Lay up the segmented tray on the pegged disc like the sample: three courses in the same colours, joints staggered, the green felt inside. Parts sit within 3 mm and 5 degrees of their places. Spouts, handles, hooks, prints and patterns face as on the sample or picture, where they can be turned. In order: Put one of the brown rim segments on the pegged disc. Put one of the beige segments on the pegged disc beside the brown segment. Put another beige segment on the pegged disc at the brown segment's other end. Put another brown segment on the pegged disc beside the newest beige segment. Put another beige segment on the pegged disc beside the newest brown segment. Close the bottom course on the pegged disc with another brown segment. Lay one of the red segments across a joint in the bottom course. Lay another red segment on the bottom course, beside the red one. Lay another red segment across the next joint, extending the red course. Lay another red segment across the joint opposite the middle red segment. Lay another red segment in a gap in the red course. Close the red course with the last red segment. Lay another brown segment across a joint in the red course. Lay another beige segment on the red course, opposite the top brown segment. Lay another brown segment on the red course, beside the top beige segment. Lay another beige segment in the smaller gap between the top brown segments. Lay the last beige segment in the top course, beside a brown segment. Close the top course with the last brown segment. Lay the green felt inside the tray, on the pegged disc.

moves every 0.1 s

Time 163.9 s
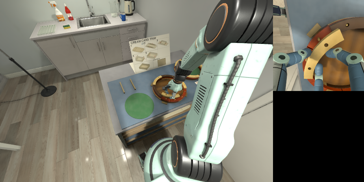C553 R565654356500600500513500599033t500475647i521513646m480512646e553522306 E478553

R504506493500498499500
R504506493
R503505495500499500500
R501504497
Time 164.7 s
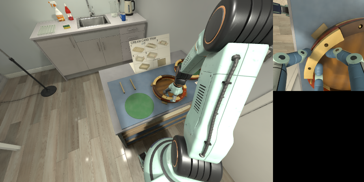C553 R567659353501600500510500599033t500475647i521513646m480512646e554524308 E478553

R500509500
R500506499
hold
hold
R500500500
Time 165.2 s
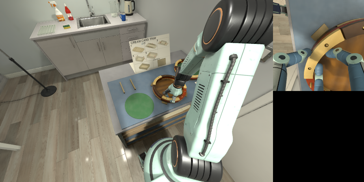C553 R567661353501600500510500599032t500475647i520513646m480513646e554525310 E478553

R500498500t500499500i503500500m497500500
R500493500t500492500i508503500m491504501
R500487500t500488500i511505500m488506501
R500475500t500489500i510505501m490506501
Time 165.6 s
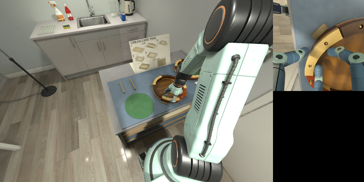C553 R567658353501600500510500599046t500468647i527516646m474515646e554523307 E478553

R505465502500504500500t500494500i506503500
R525471508500520500500
R547484515500536500500
R559493519500544500500m499500500
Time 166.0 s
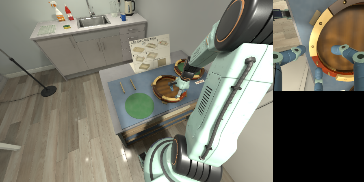C553 R578646357500600500539500592059t500462647i532519646m468519647e557520302 E478553

R560498519500546500500
R561500519500547500500
R560500518500545499500
R560501519500546499500
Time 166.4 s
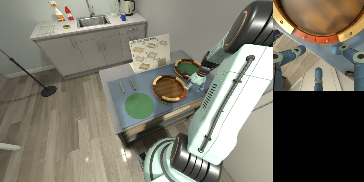C553 R604645365500600500589501545059t500462647i532519646m468519647e570527309 E478553

R560501519500546499500
R559501519500545499500
R560501519500546499500
R560502519500547499500
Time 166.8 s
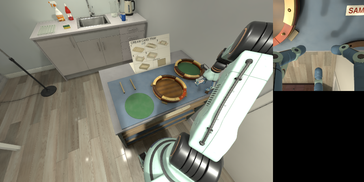C553 R631645373499600500597500476059t500462647i533519646m468519647e585539315 E478553

R559505518500546499500
R558513518500544499500
R553522517500540499500
R539530513500531499500
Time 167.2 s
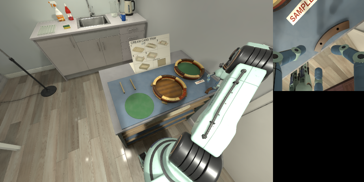C553 R656650381499600499562500421059t500462647i533519646m468519647e601560321 E478553

R523534508501519499500
R511527504501509499500
R504518502
R500509501
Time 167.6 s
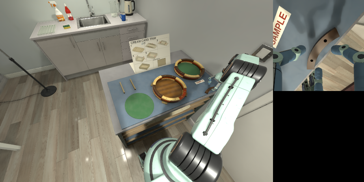C553 R663662383500600500546500411059t500462647i533519646m468519647e606573324 E478553

hold
hold
hold
R501506498500501500500t500505500i496498501m505497500
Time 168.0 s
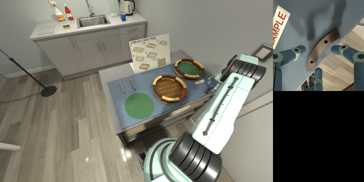C553 R663662383500600500546500411059t500462647i533519646m468519647e606573324 E478553

R501512496
R501514497i496498500
R500511499t500503499i496498499m504498499
R499507500t500501500i499499500m500500499
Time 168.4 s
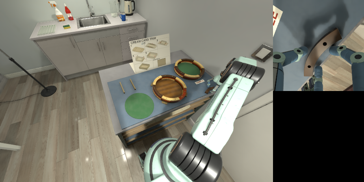C553 R663668382500600500545500411049t500468647i528516647m473516647e607575324 E478553

R499503501
Rm499501500
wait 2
Rt500505500i495497500m508495501
hold
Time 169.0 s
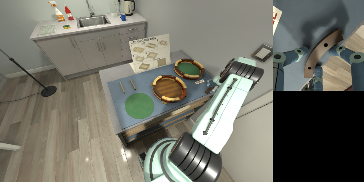C553 R663668382500600500545500411047t500469647i528516647m473516647e607575324 E478553

Rt500505500m504497500
Rt500505500i495497500m504498500
Rt500501500i498499499m502498499
Rt500502499i497498498m504497498
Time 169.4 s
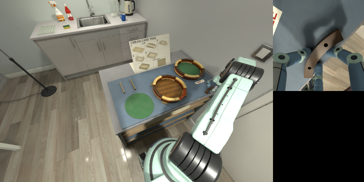C553 R663668382500600500545500411035t500474647i523513647m479512647e607575324 E478553

R500498500t500503499i496498499m505497499
R500492500m504497499
R496482499500495499500
R490472498500486499500
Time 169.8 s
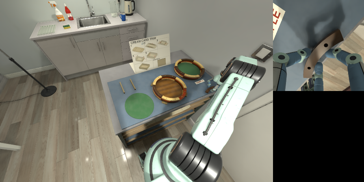C553 R662665382500600500548500412030t500474647i520513646m483511646e605572323 E478553

R482470496500474500500i499498499
R474476494500464501500
R470483493500457500500
R468489493500455500500
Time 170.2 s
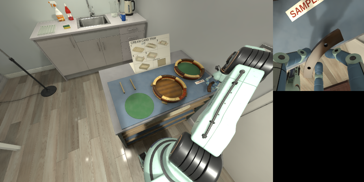C553 R654655380501600500580500440030t500474647i519512646m483511646e598556321 E478553

R468493493500454501500
R469496492500454501500
R470498492500455500500
R469499492499455500500
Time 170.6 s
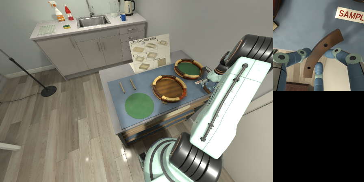C553 R638652376501600501599499513030t500474647i519512646m483511646e590546319 E478553

R468499493499454500500
R469500493500455501500
R468500493500454501500
R469500493500454500500
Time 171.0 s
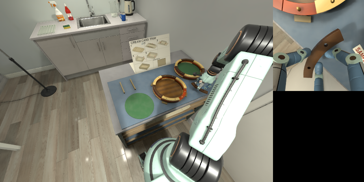C553 R624652373501600500568499574030t500474647i519512646m483511646e582539317 E478553

R469500493500454500500
R469500492500454500500
R469500492499455501500
R468500492499455501500
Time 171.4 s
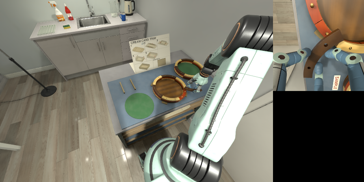C553 R610652369501600500504500600030t500474647i519512646m483511646e575533315 E478553

R469500493500455500500
R469501493500454500500
R471502493500458500500
R476502494500465501500
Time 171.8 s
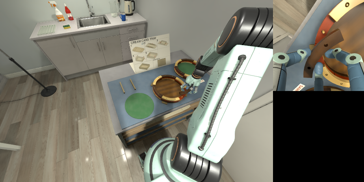C553 R597653366501600500442500581030t500474647i519512646m483511646e568529312 E478553

R482502496500473501500
R489504497499482500500
R494503498499491500500
R498501500500497500500
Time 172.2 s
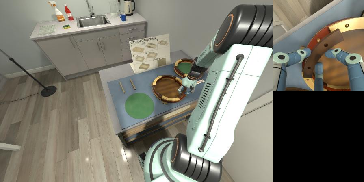C553 R591654365501600500420501561030t500474647i519512646m483511646e565528312 E478553

hold
R500500500
hold
R503501500500500501500
R507502500500498501500
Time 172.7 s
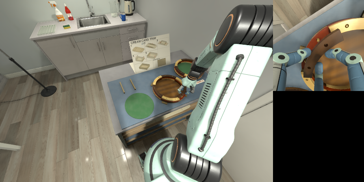C553 R592655365500600500420500560030t500474647i519512646m483511646e566529312 E478553

R509503500
R508503500500499500500
R505503500500499500500
R502504500
